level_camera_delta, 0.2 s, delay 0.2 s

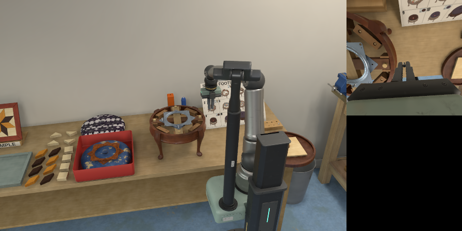R 176 977 1627, 1 100 0, 99 -1 14, 8. Base. Camera 1224, -2 53 85, 100 5 0

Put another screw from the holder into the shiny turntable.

R408499477500499501492 B500500500
